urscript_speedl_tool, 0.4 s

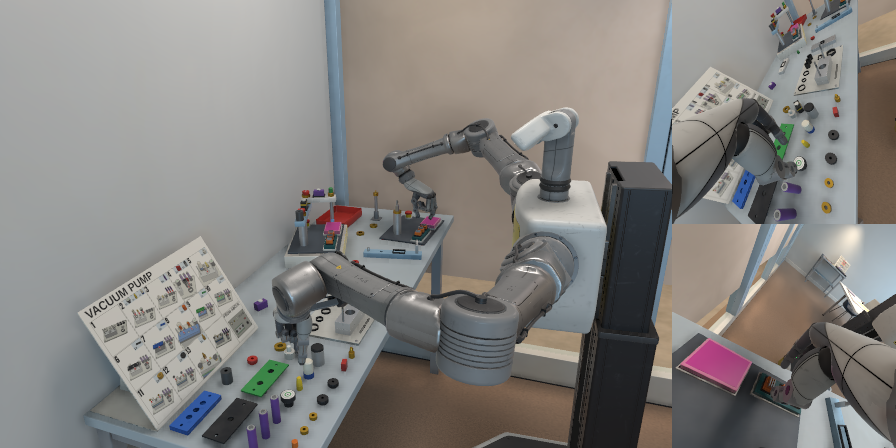R 298 720 1895, -1 100 -1, 86 0 -51, 18, tips 15 26 134, 16 75 135, 7 47 80, -11 43 71. L -110 651 945, -1 100 0, 31 0 -95, 18, tips 15 -27 134, 17 -75 135, 7 -47 80, -11 -44 71. Base. Camera 1583, -2 36 93, 100 5 0

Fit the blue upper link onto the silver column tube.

speedl(in_tool([0.001, 0.000, -0.006, 0.00, 0.00, 0.00]), a=5) # right
rq_move(201) # right
set_thumb([-0.001, -0.011, 0.001]) # right
set_index([0.001, 0.014, 0.003]) # right
set_middle([-0.002, 0.001, 0.013]) # right
set_ring([0.000, 0.000, 0.000]) # right
speedl(in_tool([0.000, 0.000, 0.000, 0.00, 0.00, 0.00]), a=5) # left
rq_move(210) # left
set_thumb([0.000, 0.000, 0.000]) # left
set_index([0.000, 0.000, 0.000]) # left
set_middle([0.000, 0.000, 0.000]) # left
set_ring([0.000, 0.000, 0.000]) # left
set_base([0.000, 0.000, 0.000])
